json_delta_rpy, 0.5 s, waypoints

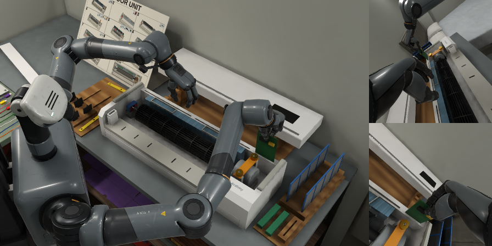R 739 -13 223, 9 -2 -100, 83 55 6, 0, tips 17 38 123, 24 53 124, 6 53 124, -14 43 56. L 514 210 255, 3 0 -100, -66 75 -2, 35, tips 17 -21 124, 26 -73 125, 6 -73 124, -13 -41 66. Base. Camera 172 -793 1165, 24 68 -69, 94 -33 0

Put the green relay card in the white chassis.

{"right": {"position": {"x": 3.1, "y": -3.2, "z": -2.0}, "rotation": {"roll": 0.5, "pitch": 0.3, "yaw": 0.0}, "grip": 0.01, "thumb": {"thumb_x": 2.1, "thumb_y": 14.3, "thumb_z": -4.9}, "index": {"index_x": -1.0, "index_y": -8.3, "index_z": -3.0}, "middle": {"middle_x": 0.0, "middle_y": -6.1, "middle_z": -3.3}, "ring": {"ring_x": 0.2, "ring_y": -0.4, "ring_z": 0.4}}, "left": {"position": {"x": 0.3, "y": -0.9, "z": -0.1}, "rotation": {"roll": 0.1, "pitch": 0.2, "yaw": -0.1}, "thumb": {"thumb_x": 0.6, "thumb_y": 0.0, "thumb_z": -0.5}, "index": {"index_x": 0.4, "index_y": -0.3, "index_z": 0.1}, "middle": {"middle_x": 0.0, "middle_y": -0.8, "middle_z": -0.2}, "ring": {"ring_x": -0.2, "ring_y": 0.0, "ring_z": -0.9}}}
